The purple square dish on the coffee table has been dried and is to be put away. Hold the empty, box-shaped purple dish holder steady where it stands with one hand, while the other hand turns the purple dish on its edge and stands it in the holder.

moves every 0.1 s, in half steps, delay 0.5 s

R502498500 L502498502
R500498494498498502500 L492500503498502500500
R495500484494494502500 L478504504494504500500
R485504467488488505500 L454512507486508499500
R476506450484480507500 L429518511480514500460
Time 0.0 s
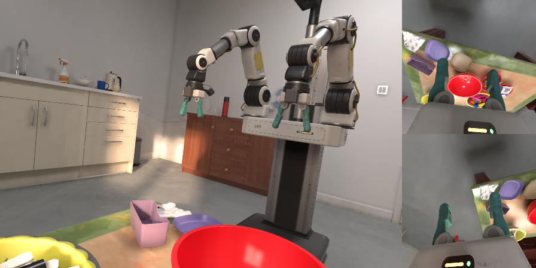C504 R486502495500600500581500442072e537407536 L559502428500600500581500442072e607411477

R471508434481474511500 L409524517474518500460
R466508426477472512460 L399526518472520500460
R466508422475472512460 L395526518470520500481
R466506422475472512462 L393524518470520500500
R468506420473472514500 L393526518470520500500
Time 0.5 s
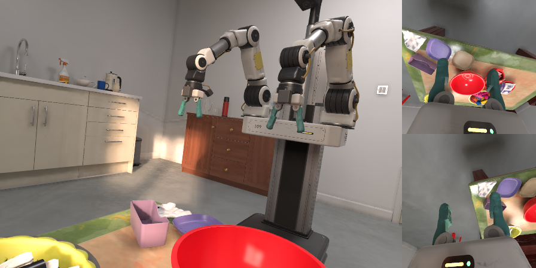C504 R484502490498600495584499446072e536407536 L553504429500600494579496439068e604412477

R466506420473470514500 L393526518470522500500
R466506420473470514500 L393526518468522500500
R468506420475470512500 L393524518468522500500
R468506422475472512500 L395524518470520500500
R468506422475472512500 L399524516472520500500
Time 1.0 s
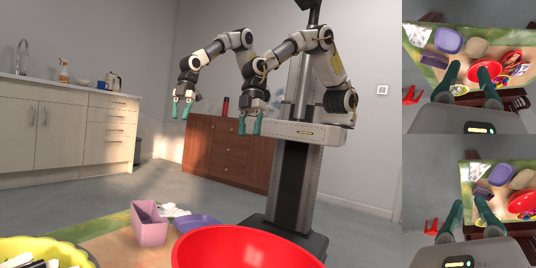C504 R475505473492597477594499467020e529412531 L529510433499596472568481430028e590420481

R468506422473472514500 L417520514476516502500
R468506420473470514500 L439514511482512501500
R470504422475470514500 L466506507488508501500
R470504420475470512500
R470504424475472512500 L498498500
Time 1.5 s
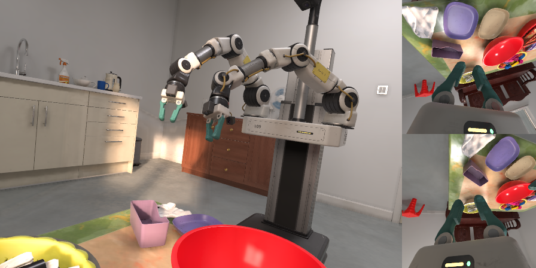C504 R467507454491589456599505490020e519421528 L503517437493587451556463426014e575436488

R471506428475474512500
R475504440479478512500
R483502457485484509500
R490500475490492505500
R497498490494496502500
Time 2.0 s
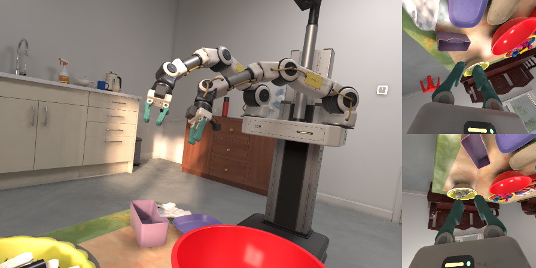C504 R459509435496578437598515513020e508437525 L492519439489581442550454426014e568449491

hold
hold
hold
hold
hold
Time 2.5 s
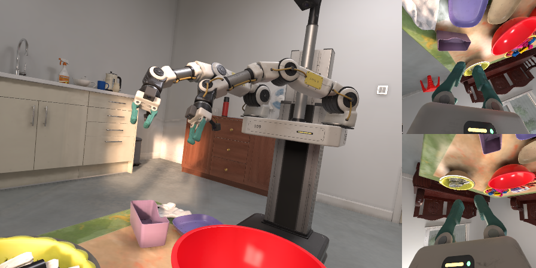C504 R454510424501569428594523524020e505456518 L492519439489581442550454426014e568449491

R506496502 L504496500
hold
R506494502 L506496500
hold
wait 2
R502498502
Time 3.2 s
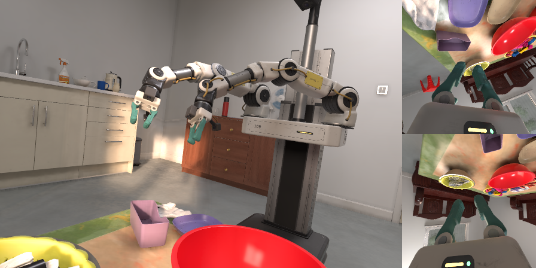C504 R454510423501569427594524524020e505457518 L492519439489581442550454426014e568449491

R502504502 L502502502
R504514502e500518498 L502512502e500518498
R504526502e500532498 L502526500e500532498
R504538502e500544498 L502538500e500544498
R502546502e500550498 L502548500e498550498
R502544502e502548498 L502546502e498548498
R502540502e502546496 L504542500e500546498
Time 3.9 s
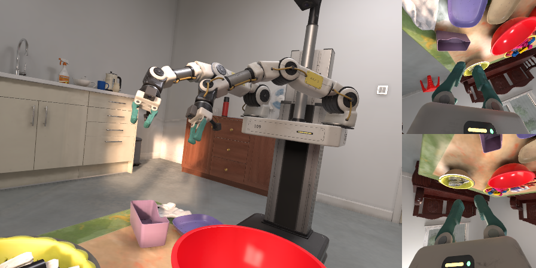C504 R454510424501569427594524524020e505456519 L492519439489581442550454426014e569449491

R502540500e502548498 L502540500e500546500
R504538500e500546498 L504538500e500544500
R502538502e500544498 L502536502e500542498
R502534502e502542498 L502534502e500542498
R504538502e502546498 L502538500e500546498
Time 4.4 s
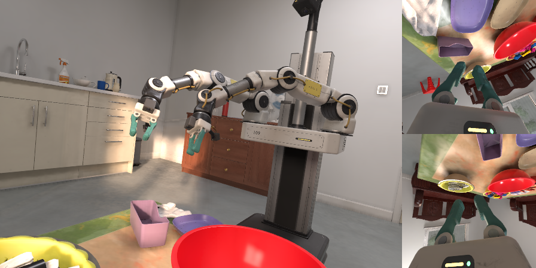C504 R454520424501569427594524524020e505465519 L492529439489581442550454426014e568458491

R504540500e502548498 L502542500e500548498
R502542502e500548498 L502542500e500548498
R502540502e500548498 L502542502e500546500
R502538502e500546498 L502538500e500544500
R504534500e502542498 L502534502e500542500
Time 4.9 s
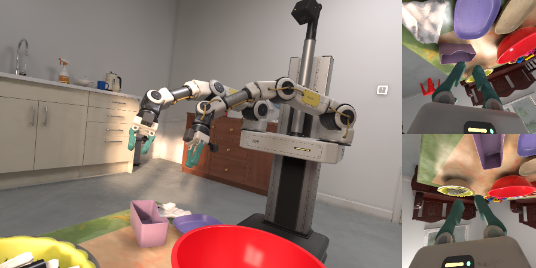C504 R454530424501569427594524524020e505475518 L492539439489581442550454426014e568468491

R502536500e502544498 L502536500e500544498
R502538502e502544498 L502538500e500544498
R502538502e500544500 L502538500e500542498
R504534502e500540500 L502534502e500540498
R502536502e500544498 L502536502e500542498
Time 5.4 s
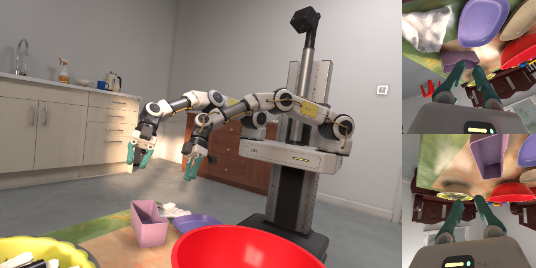C504 R454540424501569427594524524020e505485518 L492549439489581442550454426014e568478491

R502536502e502544498 L502536500e500542500
R502534500e502544498 L502536500e500542500
R504536500e502544498 L502538500e500542500
R502534500e502542498 L502536500e502542500
R502528502e502538500 L502528500e502536498
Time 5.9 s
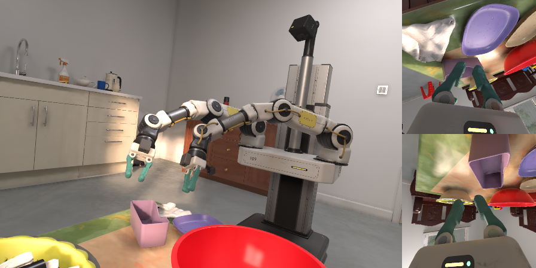C504 R454549424501569427594524524020e505494519 L492558439489581442550454426014e568487491

R502514502e502526500 L502514502e502524498
hold
hold
hold
hold
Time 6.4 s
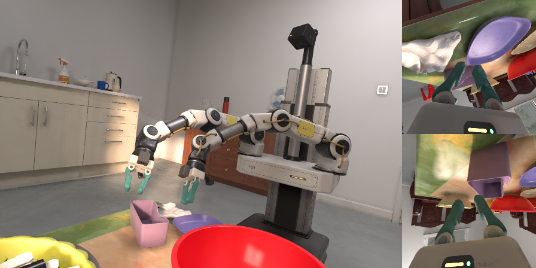C504 R455559424501569427594524524020e505504518 L492568439489581442550454426014e568497491

hold
R504506496 L504506496
R505516492 L505514492500500502500
R507526485 L509522487
R507528485500502500500 L509526487
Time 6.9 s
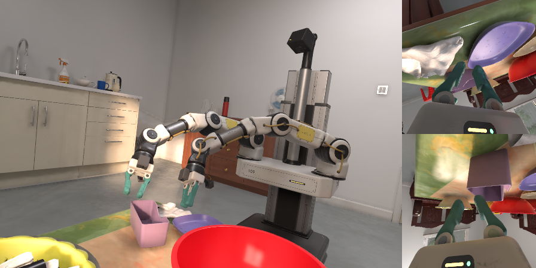C504 R454561424501569427594524524020e505506519 L492570439489581442550454426014e569499491

R507528485 L509526487
R507524487 L509522489
R507518489 L508518493
R508512493 L506514496
R504506498
hold
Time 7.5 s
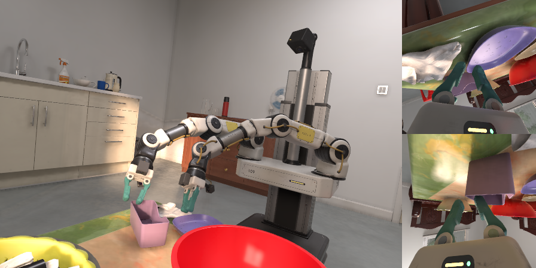C504 R455565421501569427594523524020e506511516 L493574437488581442550455426014e568501490

L502498500
R502498500500500500480 L502498500500500500486
hold
R504498502
hold
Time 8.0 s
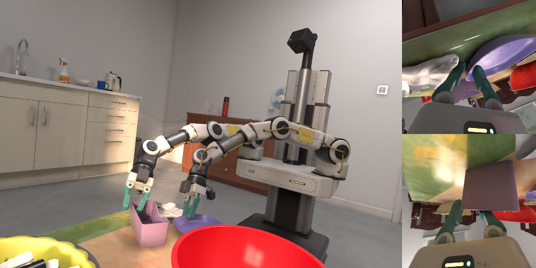C504 R456570419501569428594523523020e508517513 L494578435488581442550455426014e568503489

hold
hold
hold
hold
R502504502 L502490500
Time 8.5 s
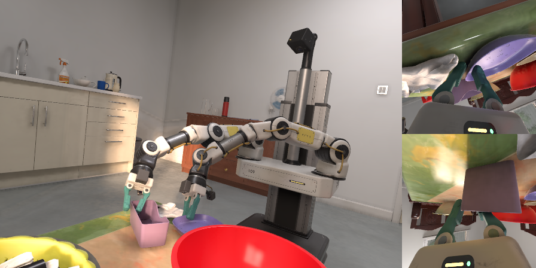C504 R456570418501569428594523524006e508518513 L494578435488581442550455426004e568503489

R502506500 L502482500500498502500
L498466498501496508500
L496456498503492516500
L492446495506488526500
L489442493508484531500
L485442491509484535500
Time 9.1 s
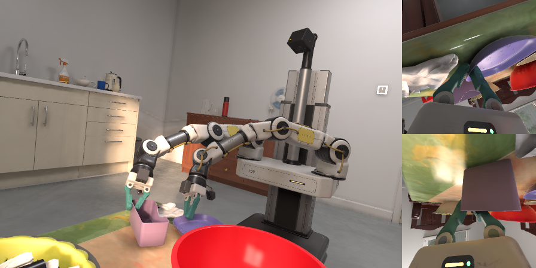C504 R456569419501569427595523523002e508518513 L494578435488581442550455426000e568503489

L485442489509484537500
L485444489511482537500
L485446489511482535500
L485450489509482535500
L485450487509484537500
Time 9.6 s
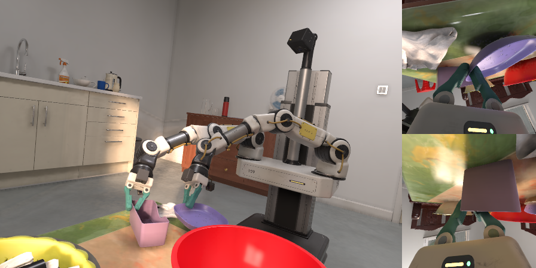C504 R456570419501569428595523523002e509519512 L493568434480581444562466429000e570495489

L485452487509484537500
L487454487511482537500
L487456487509482537500
L487458487509482537500
L487460487509484537500
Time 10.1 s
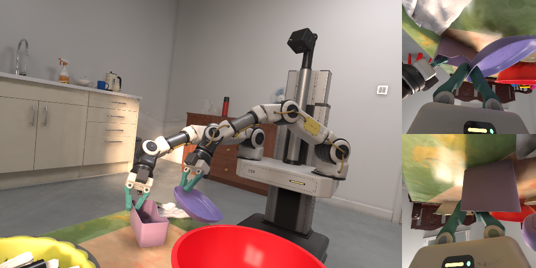C504 R456570419501569428595523523002e509519512 L489555431464577447578493438000e574487489

L489462487509484537500
L491464487509482537500
L491466487509482537500
L491470487509482537500
L493472486509484537500
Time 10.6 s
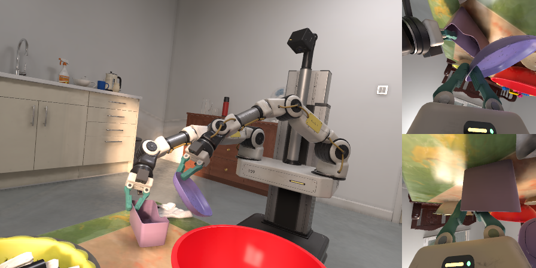C504 R456570419501569428595523523002e509519512 L485544428450568446584523451000e577482490

L495474488509482537500
L495476488509482537500
L495478488509482537500
L497482488509482537500
L499484488509482537500
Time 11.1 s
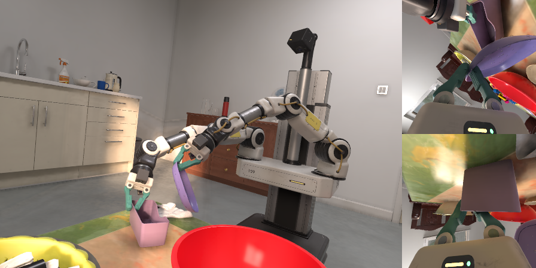C504 R456570419501569428595522523002e509519512 L482536425439555443578552466000e576481494

L501486490509482537500
L503488490509482537500
L503492492509482537500
L505494492509482537500
L508496493509482537500
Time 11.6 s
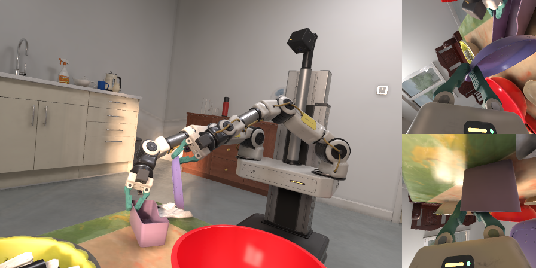C504 R456570419501569428595522523002e509519512 L480531422433540438562576481000e573485501

L510498495509482535500
L508500495509484533500
L506500498506488526500
L506500498503492518500
L504498500501494510500
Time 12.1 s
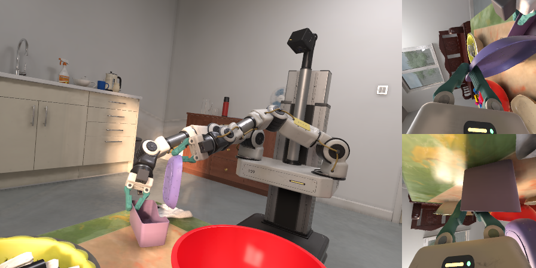C504 R456570419501569428595522523002e509519512 L481529420432524431537593496000e569494509

hold
hold
hold
hold
hold
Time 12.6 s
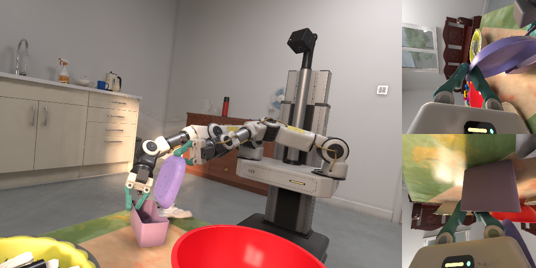C504 R456570419501569428595522523002e509519512 L482529419436513424514599506000e566506515

hold
L500506500500500502500
L496516498500502504500
L494530496
L492538497
L492546497
L492548497500500498500
L494546496502500498500
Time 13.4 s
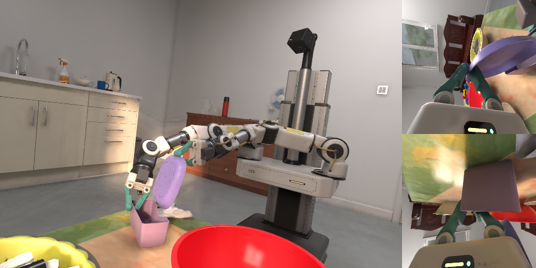C504 R456570419501569428595523523002e509519512 L482530419437512423512599506000e566509516

L496538496502500498500
L498530498
L498522500
L498514500
L500508500
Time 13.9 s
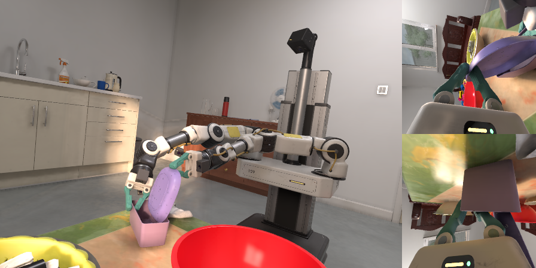C504 R456570419501569428595522523002e509519512 L479539418436512424511599506000e565519514

L502504500
hold
hold
L502498500500500500500
hold
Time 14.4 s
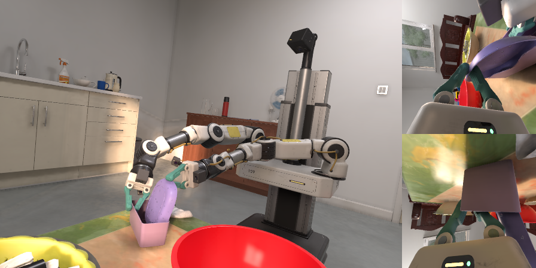C504 R456570419501569428595522523002e509519512 L478547417436513424512599507000e566526512

hold
hold
L502498500500500500514
hold
hold
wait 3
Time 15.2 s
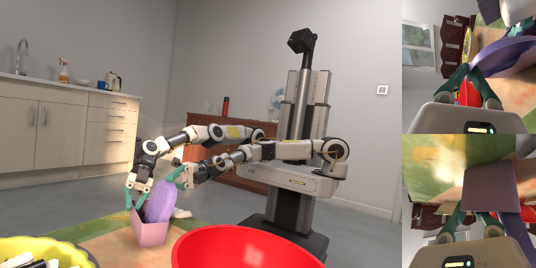C504 R456570419501569428595522523002e509519512 L478547417436513424512599506000e566527512

hold
hold
R502498502500500500500
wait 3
R502498502500500500500
hold
hold
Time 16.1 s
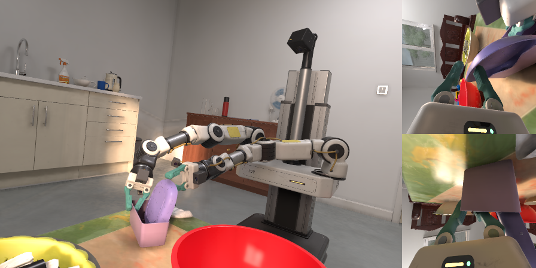C504 R456570419502569428595522523002e509519512 L478547417436513424512599506020e566527512

hold
R502498500500500502512 L509498507
L513498515
L511498515
Le500482506
R502498502
L504496498500500500540e495466488
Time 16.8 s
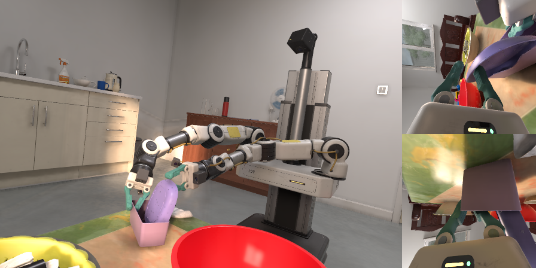C504 R456570419502569428595521523002e509519512 L478547417436513424512599506020e566527512

L515490513500500500540e499450508
L531480534500500500540e507432534
L546470557500500500540e514426557
L555462564500500500540e525422566
L551460560502500500540e528426558
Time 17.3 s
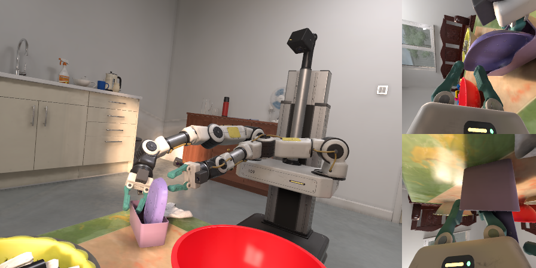C504 R456570419502569428595522523018e509519512 L480547419436513424512599506020e566523515

L539468545502498500540e525444540
R500494504498500502500 L524480526500498500517
R499488508498500504500 L513490511
R493474519
R488460531
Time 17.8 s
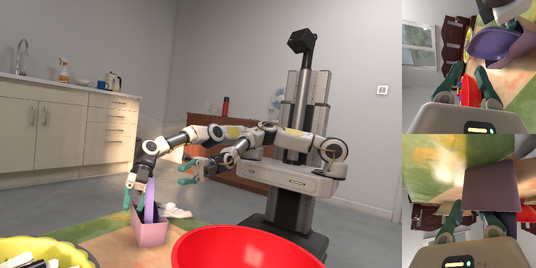C504 R456570419502569428595522523018e509519512 L487542428436512424512599506030e568508523

R480448550
R473442564500500500540
R475450562500498500540
R480462550500498500540
R488478531500500500540
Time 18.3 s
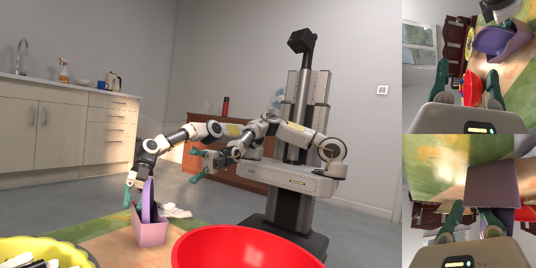C504 R456568420501569427594523523018e507514515 L492538434437513424512599506072e572500529

R495488514500500500540
R500496504500500500540
R500496500500500500519
hold
hold
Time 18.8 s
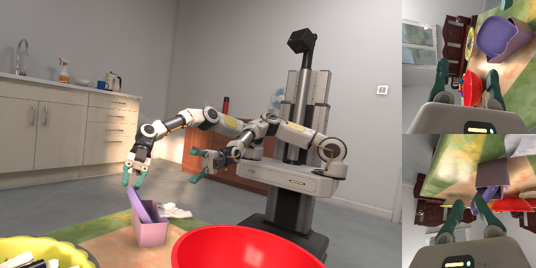C504 R450557433501569427594524524018e502501525 L493538434437513424512599506072e572500529

hold
R504496498500500502500 L502500498504500504500
R506492496502500504460 L500504494511500507500
R507486489502502506460 L497508486519500513500
R509480485503502508460 L493512481525500518500
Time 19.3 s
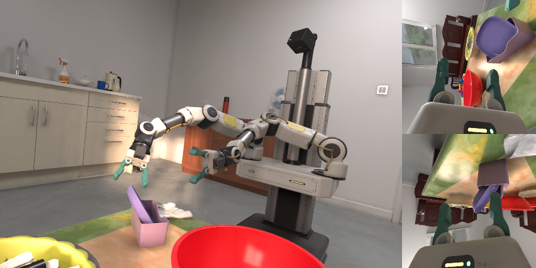C504 R449556434501569427594524523072e502500527 L493538434437513424512599506072e572500529

R511478481503502508500 L492514477530500522500
R513478481503502510460 L492514477532500524460
R512478479503504510474 L492514477534502524460
R512480479503504512500 L492516477534502524460
R512480479503504512500 L492516475534502526500
